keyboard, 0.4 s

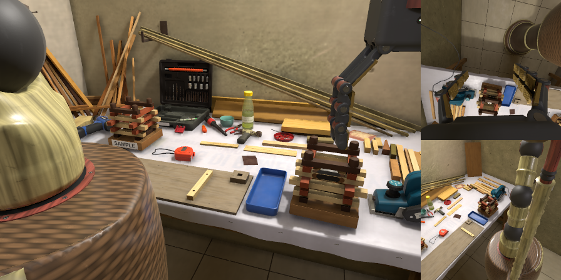R 235 167 372, 0 100 -1, -99 0 13, 112. Base. Camera 503, -1 40 92, 100 3 0

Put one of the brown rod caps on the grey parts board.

> f9 w99 e6 x58
